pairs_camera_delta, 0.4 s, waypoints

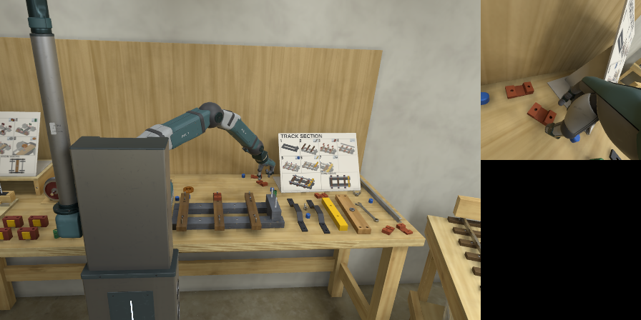R 124 84 1768, -16 83 53, 84 -18 52, 29, tips 15 16 125, 15 77 126, 6 43 74. Base. Camera 781, 4 -93 -37

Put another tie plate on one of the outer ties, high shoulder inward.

position x=-1 y=+32 z=+19 rotation rx=-0.2 ry=-0.4 rz=-0.2 grip=-1 thumb thumb_x=+0 thumb_y=+0 thumb_z=+0 index index_x=+0 index_y=+0 index_z=+0 middle middle_x=+0 middle_y=+0 middle_z=-1 | base forward=+0 left=+0 turn_left=+0.0
